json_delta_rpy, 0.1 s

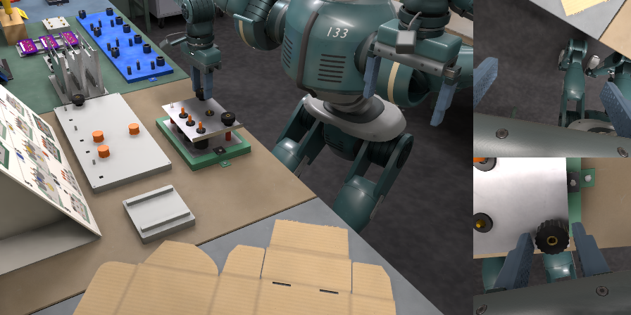R 281 -212 91, 0 0 -100, -13 -99 0, 42. L 308 319 284, 0 0 -100, 0 -100 0, 110. Base. Camera 957 595 657, -57 -57 -60, -71 70 0

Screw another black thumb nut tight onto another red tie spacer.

{"right": {"grip": 0.43}}
